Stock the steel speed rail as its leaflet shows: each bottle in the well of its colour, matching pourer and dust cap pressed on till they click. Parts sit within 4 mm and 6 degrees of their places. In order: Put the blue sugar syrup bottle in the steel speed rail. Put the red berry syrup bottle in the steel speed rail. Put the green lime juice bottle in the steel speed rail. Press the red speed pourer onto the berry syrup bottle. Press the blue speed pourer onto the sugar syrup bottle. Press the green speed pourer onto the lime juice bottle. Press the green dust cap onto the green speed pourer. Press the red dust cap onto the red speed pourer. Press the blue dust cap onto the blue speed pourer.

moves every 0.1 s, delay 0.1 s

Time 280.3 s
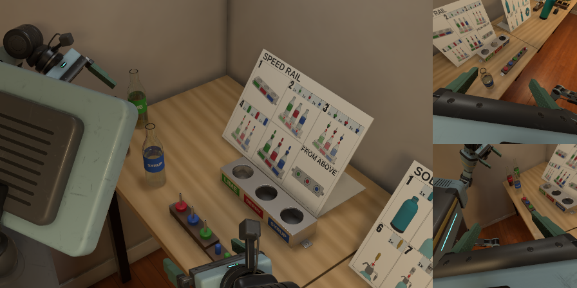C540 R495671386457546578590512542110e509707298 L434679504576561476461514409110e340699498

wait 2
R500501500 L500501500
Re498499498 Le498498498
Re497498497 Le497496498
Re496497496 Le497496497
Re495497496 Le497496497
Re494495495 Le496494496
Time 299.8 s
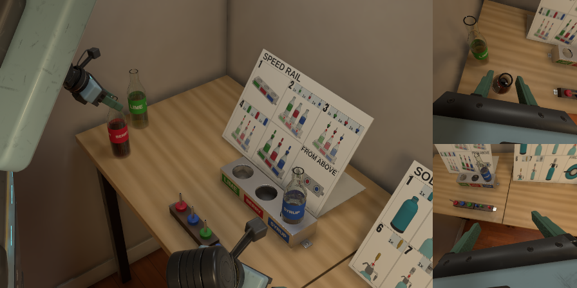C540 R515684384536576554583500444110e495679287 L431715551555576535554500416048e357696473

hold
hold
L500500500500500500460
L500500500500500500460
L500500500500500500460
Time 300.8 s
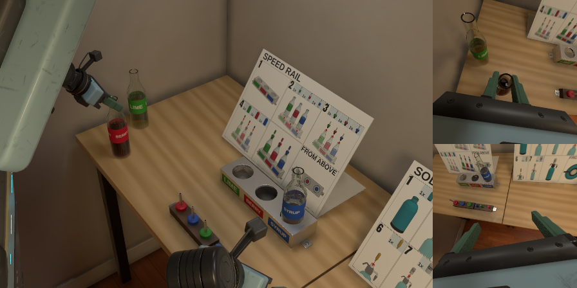C540 R515684383536576554583500444110e495679287 L432717551555576535554500416026e358696473

L500493501e505504500
L500485500500499500500e512507500
L503472499e518507502
L507462496e524506505
L516466490501503500500e530508506
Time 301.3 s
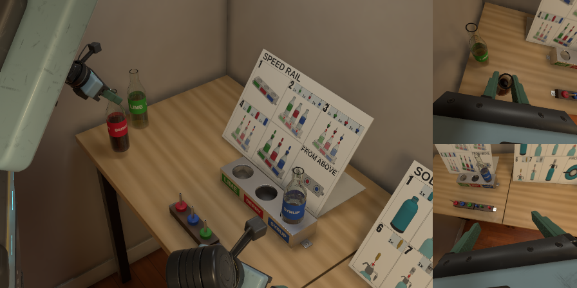C540 R515683384536576554583500444110e496679287 L433708551554576535555500416026e362698474

L528475484501506499500e534508505
L539486479500508499500e529506504
L546493475500510499500
L547499474500511500500
L547498474501511500500e531505500
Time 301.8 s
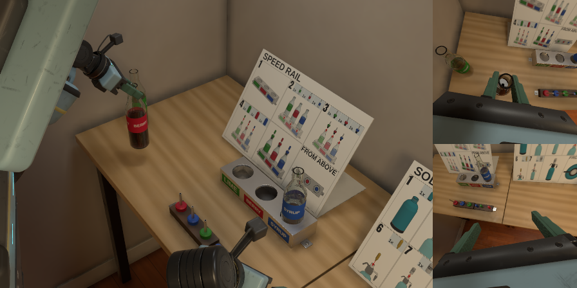C540 R515684384536576553583500444110e495679287 L452700541559576528543499410026e377701477

L547498474500511500500e534505498
L547499473500511499500
L546499473500511499500
L546500474500511500500
L547498474500510500500
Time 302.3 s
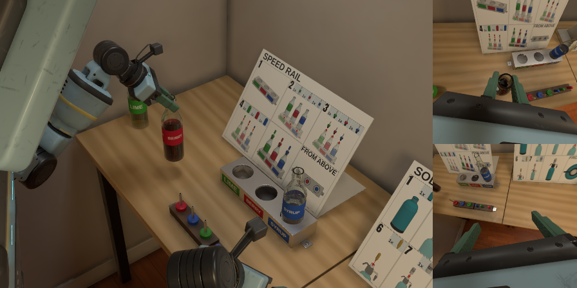C540 R515684384536576554583500444110e495679287 L478700526564576515523500403026e393702477

L546499474500509500500
L546499474500510500500
L546499474500510500500
L546498474500509499500
L546499474500508499500
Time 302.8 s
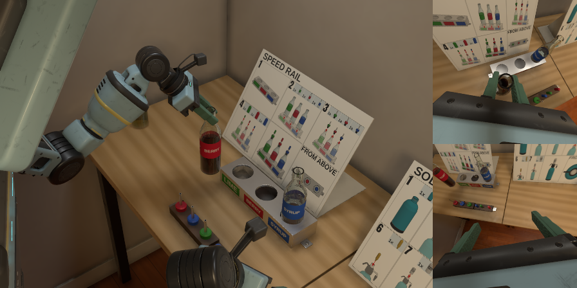C540 R515684384536576553583500444110e495679287 L504700512565576503505500400026e410699478

L546499474500508500500
L545499475500508500500
L542498477499507500500
L537499479499506500500e527488495
L527498485500504499500
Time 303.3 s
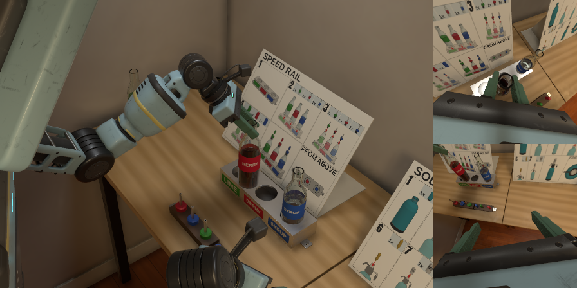C540 R516684384536576553583500444110e495679287 L528700499565576493490500401026e428694474

L515499491500502500500
L506498496
hold
L499500500
hold
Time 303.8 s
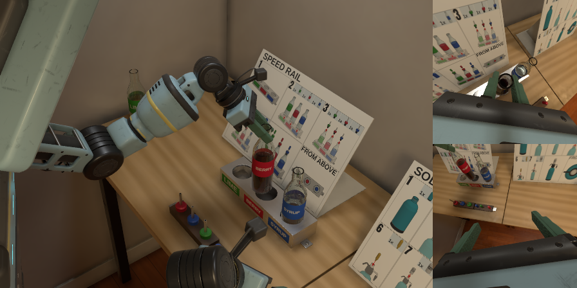C540 R515684384536576554583500444110e496679287 L534700495565576491487500401026e435691472

hold
L504500498500501500500
L507501496
L507504495500501500500
L505507497
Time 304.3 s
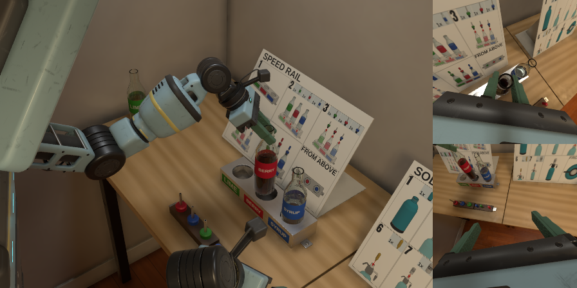C540 R515684384536576554583500444110e496679287 L536700494565576491486500401026e436690472

L502508499
L500509499
L499511500
L500511500
L500507500
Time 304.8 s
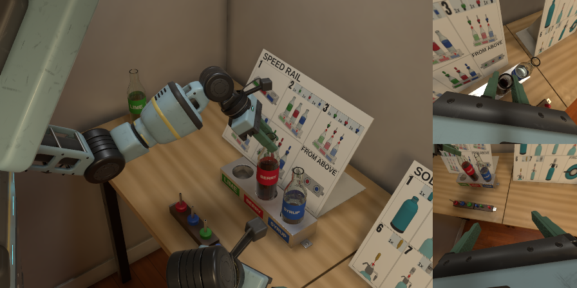C540 R515684384536576554583500444110e496679287 L537706493565576491486500401026e436691470

hold
hold
hold
hold
L499506499
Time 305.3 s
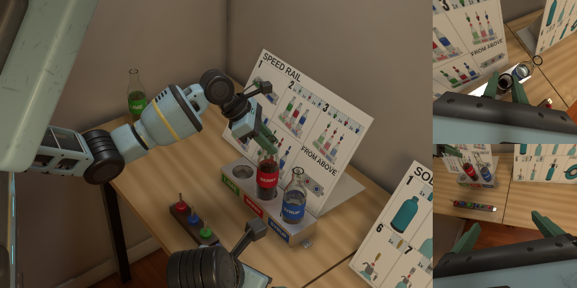C540 R515684384536576554583500444110e496679287 L537708493564576490486500401026e435692470

L499513500
L500516500
L500514500
L499511500
L499507500
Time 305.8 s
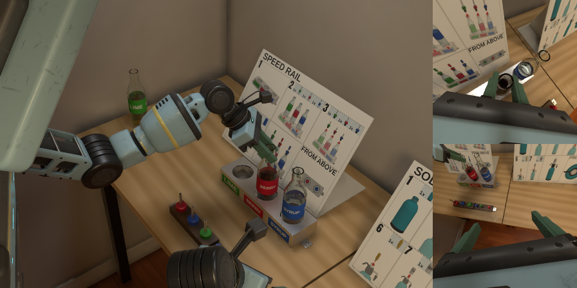C540 R515684384536576554583500444110e496679287 L537715493564576490485500401026e434694469

L499504500
L500505500500501500518
hold
L500504500500500500500
R500499500
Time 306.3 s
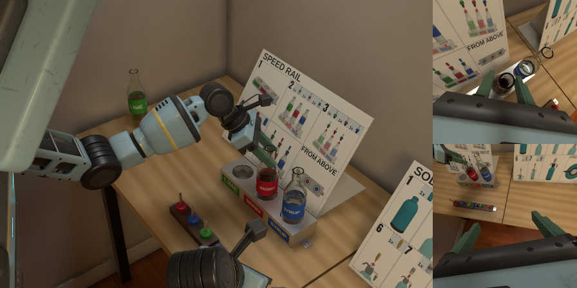C540 R515684384536577553583500444110e495679287 L537716493565576490485500401044e434694468

hold
hold
hold
L499494500
L497486501500500500507
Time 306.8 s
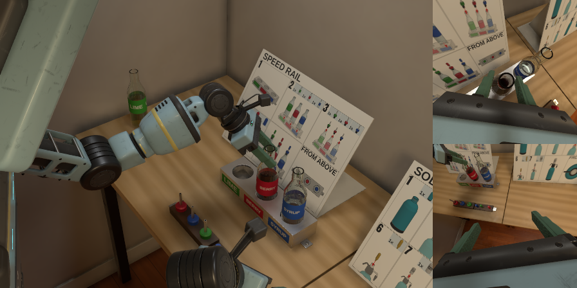C540 R515684383536576554583500444110e496679287 L537716493565575490485500401044e434695468

L493474502
L489467504500500500506
L482470511500498500500e491495513
L475480519500495500500
L467491528500491500500
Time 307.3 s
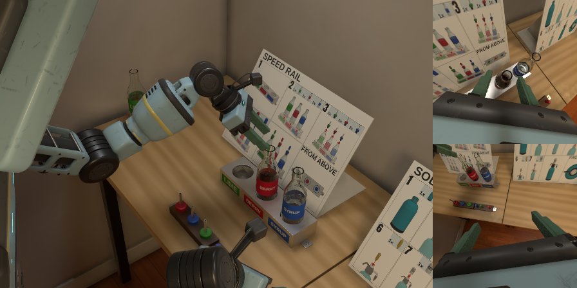C540 R515684383536576554583500444110e495679287 L531702497565575492488500401053e432693472

L462498533500489500500
L460499536500488500500
L459499536500487500503e475509504
L459500537500487500500e484511495
L460501536500487500500e488511493
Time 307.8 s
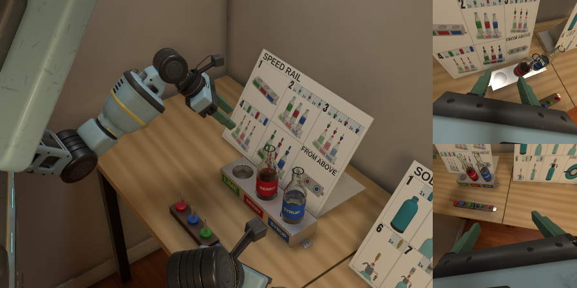C540 R515684383536576554583500444110e495679287 L509701516566575507510500400056e418697477

L460501536500487500500e491509493
L459501537500487500500e489507496
L458501537500486500500
L458501537501486500504e487503502
L459500536501486500500e488502502
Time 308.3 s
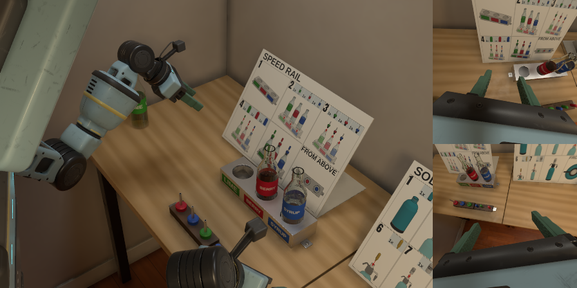C540 R515684383536576554583500444110e495679287 L487701536562575523534500406056e411701475

L459500536500487500500e492500502
L458500537500487500500e493498504
L458501536500487500500e492498505
L458500536500487500500e499497504
L458500536500487500503e500496506
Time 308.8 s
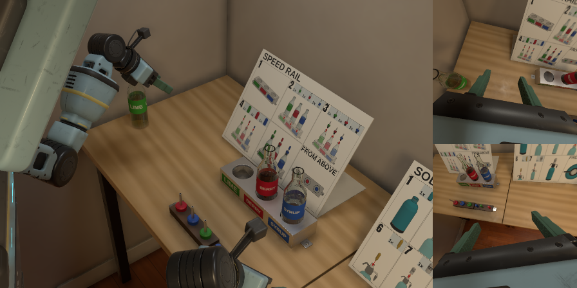C540 R515684383536576554583500444110e495679287 L464701556555574538556500417060e406701476

L459500536500487500500e494494509
L459501536501487500500e489493511
L460499533501488500500
L465500529500490500500
L476500521500493500500
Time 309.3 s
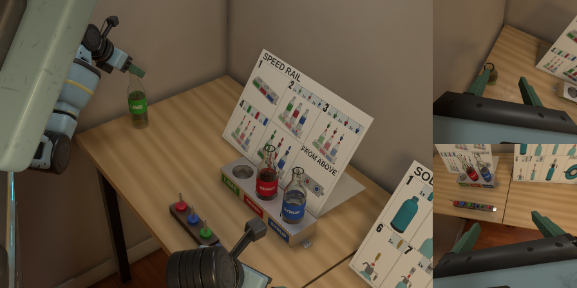C540 R515684384536576554583500444110e495679287 L441701575546574549574500432063e402698481

L485500513500495500500
L493500506
hold
hold
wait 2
L502505502500500500497
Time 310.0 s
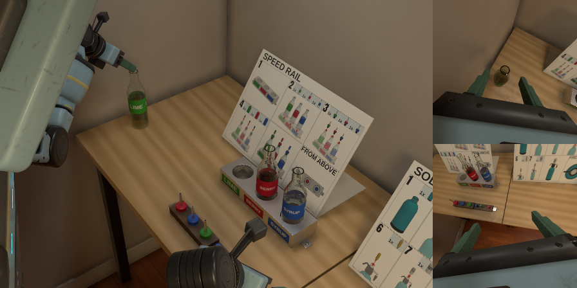C540 R515684383536576554583500444110e495679287 L436701580543574552578500437063e401695484

L505511506500500500488
L510520511
L512525514501500500497
L510524512
L507519509
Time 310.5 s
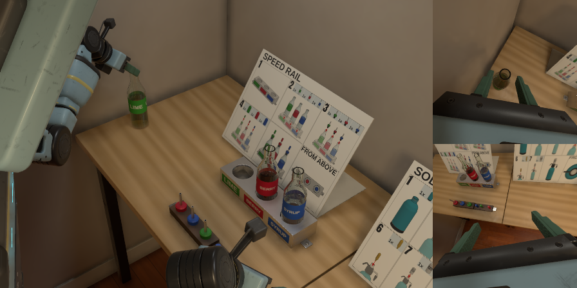C540 R515684383536576554583500444110e495679287 L440709584543574552578500437048e403694485

L505514506
L503511504
L502506502
hold
hold
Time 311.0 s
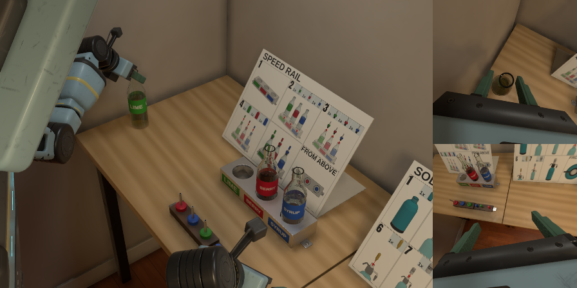C540 R515684383536576554583500444110e495679287 L442717587543574552578500437048e404694485

L500500500500500500460
L500500500499500500460
L500500500500500500460
L500500500500500500468
hold
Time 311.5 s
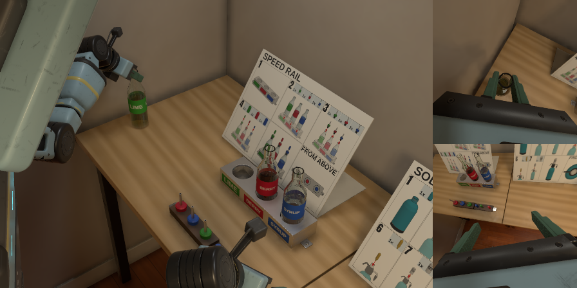C540 R515684383536576554583500444110e495679287 L442716587543574552578500437026e404693485

hold
hold
hold
L500494500e496499502
L500486500
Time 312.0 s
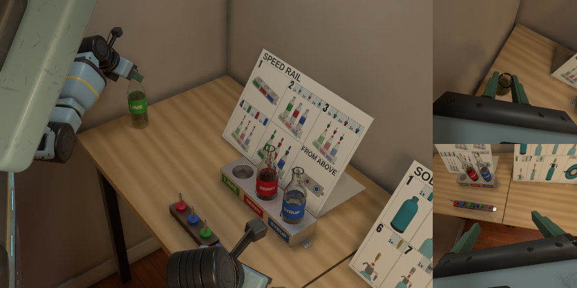C540 R515684383536576554583500444110e495679287 L442716587543574552578500437026e404693485

L502471499
L505462494501500500500
L514464486501503500500
L525474477501506500500
L535486470501510500500
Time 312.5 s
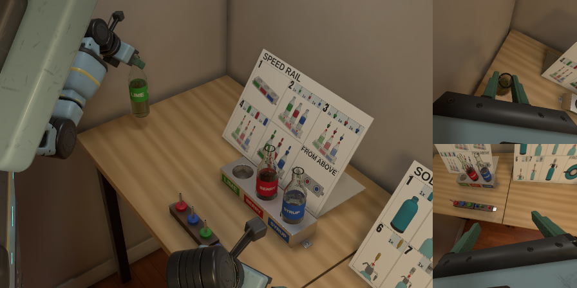C540 R515684384536576554583500444110e496679287 L447702583544574551576500435026e405691487

L541494465500512500500
L542499462500513499500e510510487
L542499462500513499500e509509487
L541499462500513500500
L541499463500514500500
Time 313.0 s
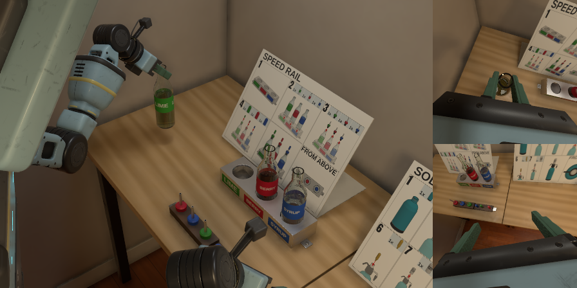C540 R515684384536576554583500444110e495679287 L469699564554574540559500420026e412696481

L542500463500514500500
L542499463500514500500
L540499462500514500500
L540499462500514499500e513501491
L541499462500513499500e514500492
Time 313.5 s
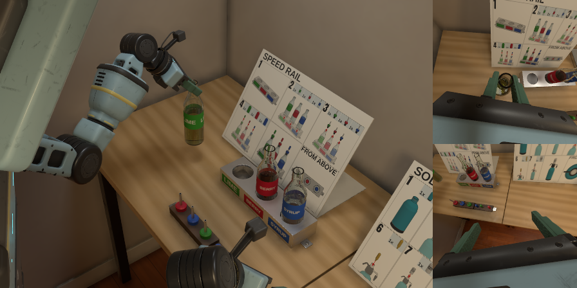C540 R515684384536576554583500444110e495679287 L491700543562574524536500407026e420697475

L540499463500513500500
L541499463500514500500
L540499463500514500500
L537499465500512500500
L532498469500511500500
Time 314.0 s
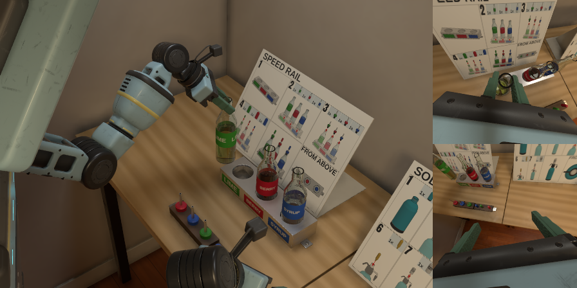C540 R515684384536576554583500444110e496679287 L514700523566574507511500401026e430696470

L523498478500508499500
L514499487500505499500
L506499494500502500500
hold
hold
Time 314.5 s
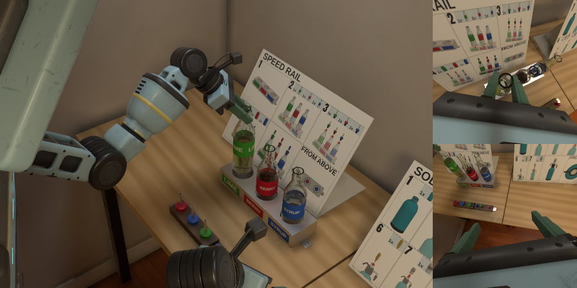C540 R515684384536576554583500444110e496679287 L523699514567574501501500400026e436694467

hold
L499499500
hold
hold
L500503500
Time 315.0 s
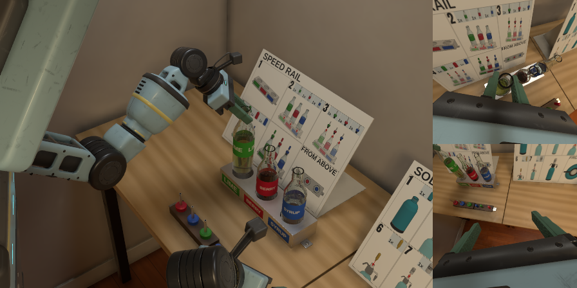C540 R515684384536576554583500444110e496679287 L523699514567574501501500400026e436694467

L500508501
L499511500
L499510500
L500510500
L500511500
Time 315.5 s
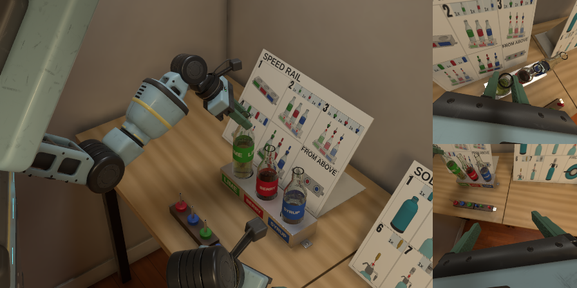C540 R515684384536576554583500444110e496679287 L523705514567574501501500400026e435695466

L499507500
hold
hold
hold
L500506500
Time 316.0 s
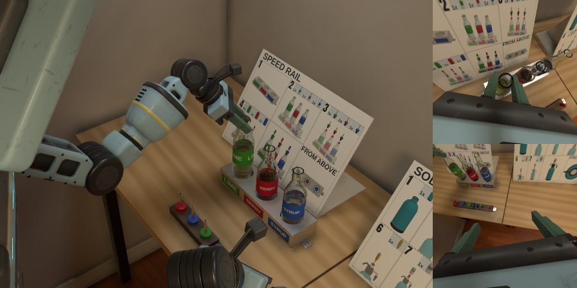C540 R515684384536576554583500444110e496679287 L523707514567574501501500400026e434696466

L500513500
L500516499
L500514499
L499511499e495503500
L499507500
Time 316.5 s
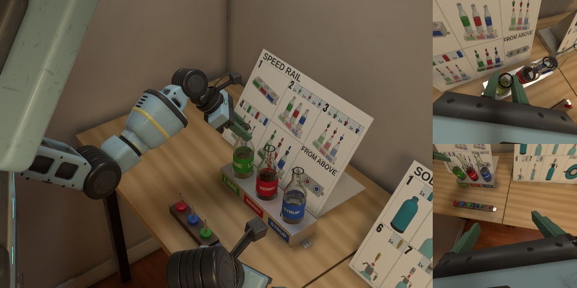C540 R515684384536576554583500444110e496679287 L523715514567574501501500400026e433698464

L499504500
L500505500500500501518
hold
L501501500501500500500
L500499500
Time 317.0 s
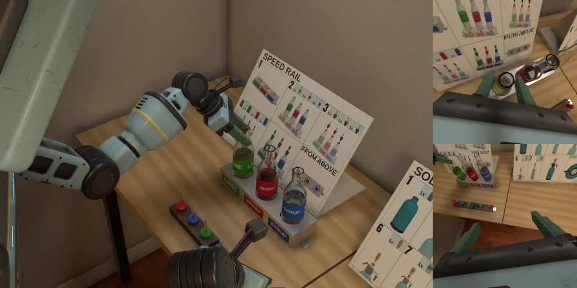C540 R515684384536576554583500444110e495679287 L523716514567574500501500400044e432698465

hold
hold
hold
L499494500
L497486500500500500507
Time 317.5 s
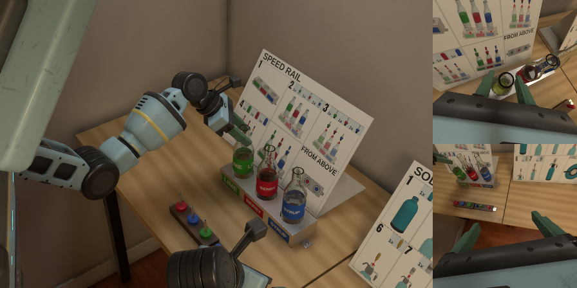C540 R515684383536576554583500444110e495679287 L523716514567574501501500400044e432699464

L494475500
L490470498
L485477495
L480491490
L473508485
